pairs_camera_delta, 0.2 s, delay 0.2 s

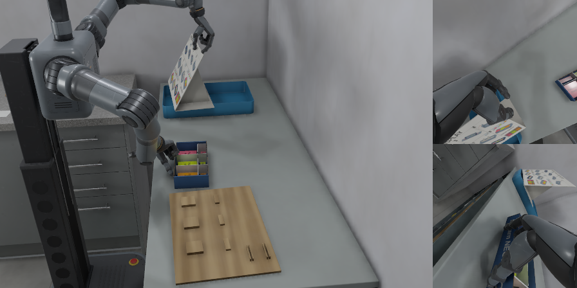R -174 80 1720, 44 77 45, 4 -52 85, 71, tips 17 -13 122, 29 105 124, 6 44 75, -13 40 67. L -73 -413 1862, -38 85 37, -91 -27 -31, 10, tips 17 -28 124, 25 -65 125, 6 -44 75, -13 -40 67. Base. Camera 909, -3 -88 -47

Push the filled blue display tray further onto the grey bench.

R: position x=+8 y=-1 z=+1 grip=-1 thumb thumb_x=+0 thumb_y=+0 thumb_z=+0 index index_x=+0 index_y=+0 index_z=+0 middle middle_x=+0 middle_y=+0 middle_z=+1 ring ring_x=+0 ring_y=+0 ring_z=+0 | L: position x=+0 y=+0 z=+0 grip=+1 thumb thumb_x=+0 thumb_y=+0 thumb_z=+0 index index_x=+0 index_y=+0 index_z=+0 middle middle_x=+0 middle_y=+0 middle_z=+1 ring ring_x=+0 ring_y=-1 ring_z=+0 | base forward=+0 left=+0 turn_left=+0.0
